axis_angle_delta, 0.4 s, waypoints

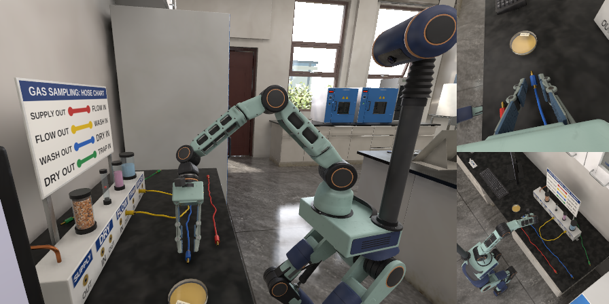R 584 69 35, 8 63 -77, 99 -13 0, 32. Base. Camera 619 618 456, -26 -93 -25, -96 26 2

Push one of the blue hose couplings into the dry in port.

position: 0.0 0.0 -1.2; rotation: -0.16 -0.96 -0.21 0.1
